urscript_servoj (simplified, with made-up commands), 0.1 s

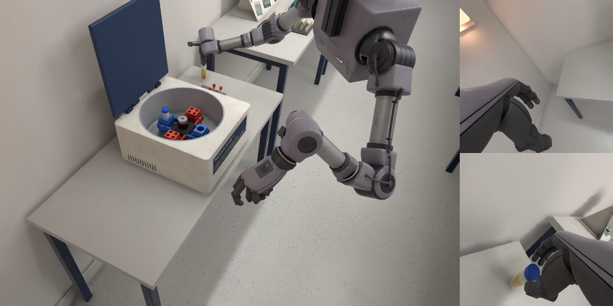R joints 2 43 63 7 -74 97, 332 -725 112, 0 0 -100, -25 -97 0, 38, tips 15 20 124, 23 72 125, 5 73 125, -11 40 66, -27 38 59. L joints 19 40 122 38 -98 20, 504 400 401, 0 1 -100, -100 0 0, 62, tips 15 -8 125, 24 -85 125, 5 -85 126, -11 -40 66, -27 -38 59. Torso joints 527. Base. Camera 785 957 1183, -25 -66 -71, -95 31 4
right: servoj([0.0406, 0.7511, 1.1073, 0.1200, -1.2939, 1.7008])
right: rq_move(154)
right: set_thumb([0.015, 0.020, 0.124])
right: set_index([0.023, 0.072, 0.125])
right: set_middle([0.005, 0.073, 0.125])
right: set_ring([-0.011, 0.040, 0.066])
right: set_little([-0.027, 0.038, 0.059])
left: servoj([0.3357, 0.6972, 2.1320, 0.6581, -1.7028, 0.3477])
left: rq_move(92)
left: set_thumb([0.015, -0.008, 0.125])
left: set_index([0.024, -0.085, 0.125])
left: set_middle([0.005, -0.085, 0.126])
left: set_ring([-0.011, -0.040, 0.066])
left: set_little([-0.027, -0.038, 0.059])
set_torso([0.527])
set_base([0.000, 0.000, 0.0000])

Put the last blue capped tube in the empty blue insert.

right: servoj([0.0573, 0.7363, 1.0731, 0.1044, -1.2752, 1.6957])
right: rq_move(173)
right: set_thumb([0.015, 0.024, 0.124])
right: set_index([0.023, 0.069, 0.125])
right: set_middle([0.005, 0.069, 0.125])
right: set_ring([-0.012, 0.040, 0.065])
left: set_ring([-0.012, -0.040, 0.066])
